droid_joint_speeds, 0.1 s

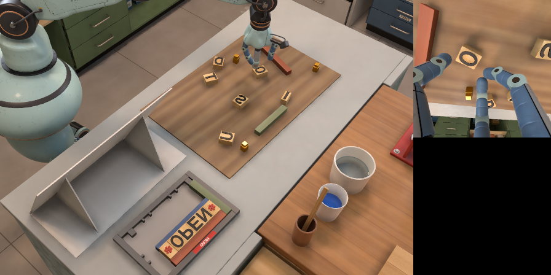R joints 51 63 38 6 74 154, 420 -543 77, -1 0 -100, -90 44 1, 37, tips 0 -58 147, 9 5 147, -9 5 146. Torso joints 279. Base. Camera -575 -1094 1116, 49 37 -79, 61 -79 1

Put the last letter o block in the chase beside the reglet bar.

[0.00, 0.05, -0.07, 0.00, 0.02, 0.00, 0.75, 0.000, 0.000, 0.000, 0.000, 0.000, 0.000, 0.000, 0.000, 0.000, 0.000, 0.000, 0.000, 0.00]
